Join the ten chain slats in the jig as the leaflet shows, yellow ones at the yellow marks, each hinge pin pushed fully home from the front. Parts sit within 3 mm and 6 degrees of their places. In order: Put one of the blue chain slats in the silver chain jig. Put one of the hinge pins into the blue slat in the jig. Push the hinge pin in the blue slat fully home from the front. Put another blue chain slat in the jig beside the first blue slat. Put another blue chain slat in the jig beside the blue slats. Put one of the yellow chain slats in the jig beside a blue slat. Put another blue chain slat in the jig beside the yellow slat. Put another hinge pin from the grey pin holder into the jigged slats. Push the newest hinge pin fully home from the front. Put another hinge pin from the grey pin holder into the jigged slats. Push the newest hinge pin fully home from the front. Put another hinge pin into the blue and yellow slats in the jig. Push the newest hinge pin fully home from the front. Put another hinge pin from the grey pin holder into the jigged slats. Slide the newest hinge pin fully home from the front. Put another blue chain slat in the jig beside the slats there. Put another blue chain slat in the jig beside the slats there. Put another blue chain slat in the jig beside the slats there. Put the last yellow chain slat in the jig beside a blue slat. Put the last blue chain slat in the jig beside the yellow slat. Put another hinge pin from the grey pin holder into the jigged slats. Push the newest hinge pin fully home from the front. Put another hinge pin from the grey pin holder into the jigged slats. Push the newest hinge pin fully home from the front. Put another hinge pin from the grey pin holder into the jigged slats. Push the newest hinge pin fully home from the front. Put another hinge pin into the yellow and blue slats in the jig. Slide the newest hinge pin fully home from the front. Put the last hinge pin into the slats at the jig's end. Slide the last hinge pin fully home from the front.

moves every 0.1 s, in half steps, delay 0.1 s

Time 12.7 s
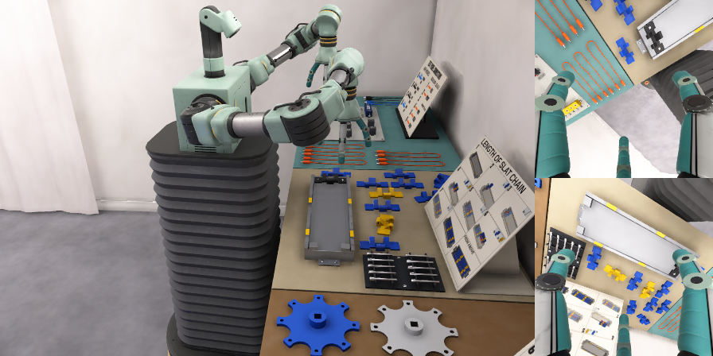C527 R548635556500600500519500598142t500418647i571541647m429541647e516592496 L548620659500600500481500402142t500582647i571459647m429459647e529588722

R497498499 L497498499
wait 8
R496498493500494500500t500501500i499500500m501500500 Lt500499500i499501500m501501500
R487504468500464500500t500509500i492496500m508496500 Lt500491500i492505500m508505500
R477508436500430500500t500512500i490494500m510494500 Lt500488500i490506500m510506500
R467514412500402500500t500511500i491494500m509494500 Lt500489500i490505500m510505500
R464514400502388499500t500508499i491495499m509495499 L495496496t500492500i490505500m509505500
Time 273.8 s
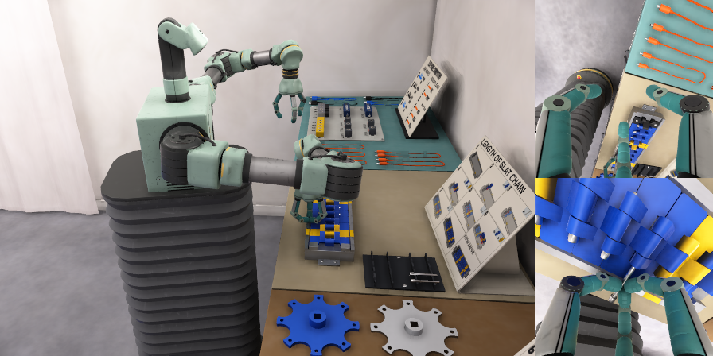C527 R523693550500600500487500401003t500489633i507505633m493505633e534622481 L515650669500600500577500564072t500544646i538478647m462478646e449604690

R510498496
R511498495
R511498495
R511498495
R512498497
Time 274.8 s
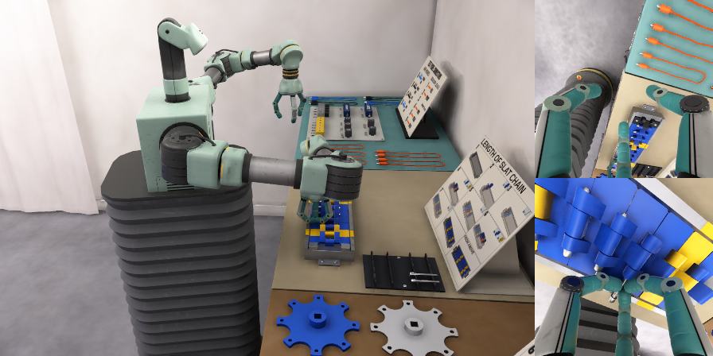C527 R528693549500600500487500401003t500489633i507505633m493505633e534621480 L515650669500600500577500564072t500544646i538478647m462478646e449604690

hold
hold
R497498499
R494500499t500500499i501499498m499499498
R492500498t500495500i507503500m493502500
R490500499t500491501i511505500m489505500
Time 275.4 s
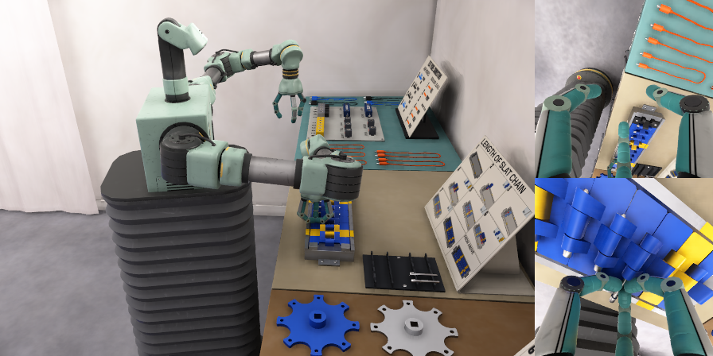C527 R528693549500600500487500401004t500488632i507505632m493506632e534622480 L515650669500600500577500564072t500544646i538478647m462478646e449604690

R487496498t500491501i511505501m490505501
R488494500t500495500i509504501
R490488499i507503501
R494484499i506503501
R494486499i501500500
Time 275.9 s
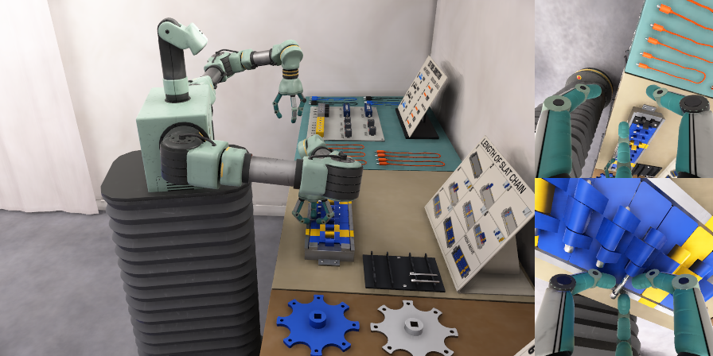C527 R526693549500600500487500401027t500479633i520511633m482511633e534621481 L515650669500600500577500564072t500544646i538478647m462478646e449604690

Ri498499500
hold
hold
hold
R497488499503504493500t500491500i507504500m493504500
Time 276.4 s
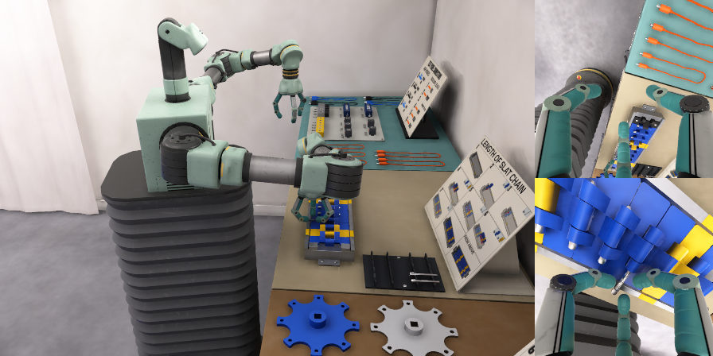C527 R526692549500600500487500401027t500479633i519511633m482511633e534621481 L515650669500600500577500564072t500544646i538478647m462478646e449604690

R497480502504508488500t500487504i514508507m485508507
R496474505506514480500t500484509i516509510m484509510e500496504
R496474509508516474500t500487510e502494511
R493476511510520470500t500492506
R493478511511520468500t500496502
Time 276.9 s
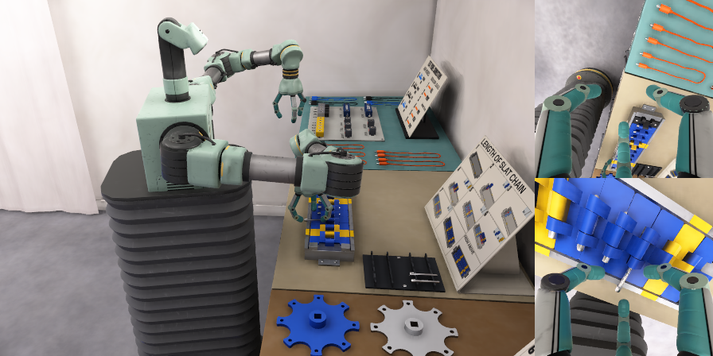C527 R526688551513599503479506402065t500460643i535520643m465520643e534619482 L515650669500600500577500564072t500544646i538478647m462478646e449604690

R493482511510520470500t500497501
R495484510509518473500t500500499
R494490506507512481500t500501499
R497496502504508488500
R497502499
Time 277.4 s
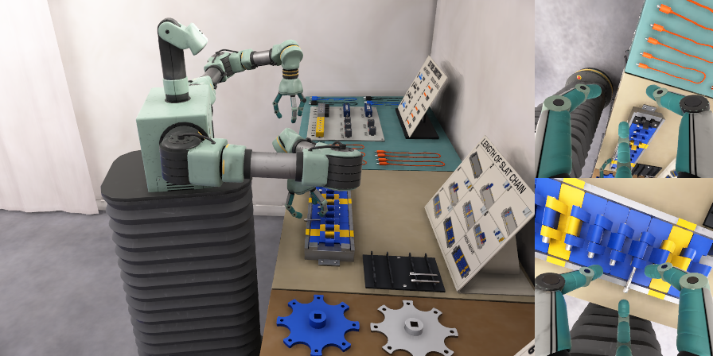C527 R525685553530595506470515406066t500459643i536520643m465520643e535617486 L515650669500600500577500564072t500544646i538478647m462478646e449604690

R499506498
R498510497
R499514498
R505510497
R514506496
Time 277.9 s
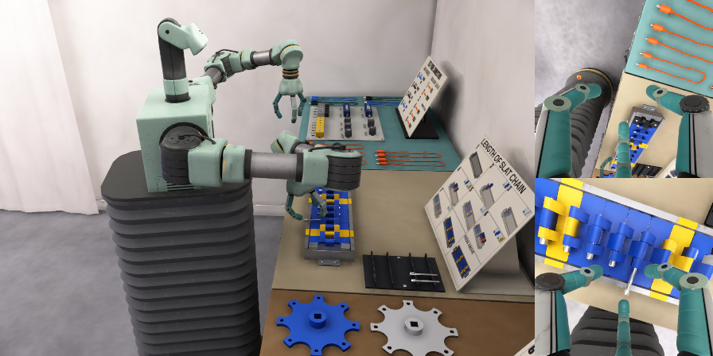C527 R526688553531595506470516406066t500459643i536520643m465520643e535619486 L515650669500600500577500564072t500544646i538478647m462478646e449604690

R523500495
R525498494
R526498496
R526498496
R526498496
